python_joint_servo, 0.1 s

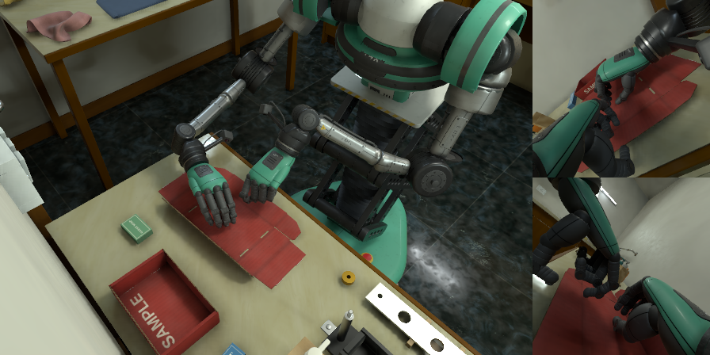R joints 36 22 -23 76 102 -58 -76, 573 -43 21, 21 62 -76, 23 72 65, 9, tips 14 36 123, 21 60 126, 4 60 125, -12 61 122, -28 63 109. L joints 29 6 -48 110 -12 -90 46, 476 -36 15, 12 -1 -99, -99 3 -13, 21, tips 17 -22 107, 17 -73 108, 7 -44 74, -10 -40 66, -22 -39 60. Torso joints 229. Base. Camera 931 392 794, -49 -44 -75, -68 74 1
right.servo_j([0.626, 0.382, -0.409, 1.331, 1.772, -1.019, -1.334])
right.gripper.move(0.009)
right.move_thumb(0.014, 0.036, 0.123)
right.move_index(0.021, 0.060, 0.126)
right.move_middle(0.004, 0.060, 0.125)
right.move_ring(-0.012, 0.061, 0.122)
right.move_little(-0.028, 0.063, 0.109)
left.servo_j([0.513, 0.099, -0.843, 1.924, -0.216, -1.566, 0.801])
left.gripper.move(0.021)
left.move_thumb(0.017, -0.022, 0.107)
left.move_index(0.017, -0.073, 0.108)
left.move_middle(0.007, -0.044, 0.074)
left.move_ring(-0.010, -0.040, 0.066)
left.move_little(-0.022, -0.039, 0.060)
torso.move(0.229)
base.move(0.000, 0.000, 0.000)

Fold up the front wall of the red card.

right.servo_j([0.619, 0.377, -0.416, 1.312, 1.766, -1.023, -1.346])
right.gripper.move(0.041)
right.move_thumb(0.019, 0.004, 0.126)
right.move_middle(0.004, 0.060, 0.126)
right.move_ring(-0.013, 0.061, 0.122)
left.servo_j([0.532, 0.171, -0.877, 1.914, -0.175, -1.529, 0.868])
left.move_thumb(0.017, -0.022, 0.106)
left.move_index(0.017, -0.072, 0.108)
left.move_middle(0.007, -0.043, 0.074)
left.move_ring(-0.011, -0.040, 0.066)
left.move_little(-0.021, -0.039, 0.059)
